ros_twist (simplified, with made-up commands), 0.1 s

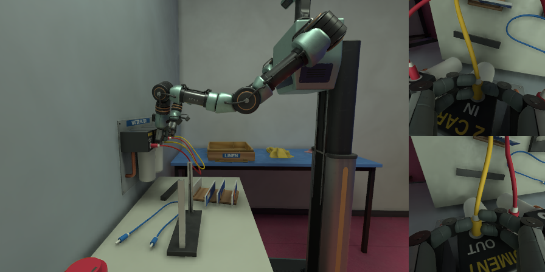R 673 -98 264, 16 26 -95, -4 97 26, 7, tips 0 -14 129, 12 9 131, -12 11 131. L 669 95 265, 17 -34 -93, 3 94 -34, 7, tips 0 14 130, 12 -9 130, -12 -11 131. Base. Camera 415 949 408, 7 -99 -13, -100 -7 -1

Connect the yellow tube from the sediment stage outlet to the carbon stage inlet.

right_twist: {linear: {x: 0.000, y: 0.000, z: 0.000}, angular: {x: 0.00, y: 0.00, z: 0.00}}
right_gripper: {position: 0.000}
right_thumb: {thumb_x: 0.000, thumb_y: -0.040, thumb_z: 0.020}
right_index: {index_x: 0.000, index_y: 0.050, index_z: 0.020}
right_middle: {middle_x: 0.000, middle_y: 0.040, middle_z: 0.020}
left_twist: {linear: {x: 0.010, y: -0.001, z: 0.000}, angular: {x: 0.01, y: 0.07, z: 0.02}}
left_gripper: {position: 0.000}
left_thumb: {thumb_x: 0.000, thumb_y: 0.037, thumb_z: 0.016}
left_index: {index_x: 0.000, index_y: -0.040, index_z: 0.020}
left_middle: {middle_x: 0.000, middle_y: -0.039, middle_z: 0.015}
cmd_vel: {linear: {x: 0.000, y: 0.000}, angular: {z: 0.00}}
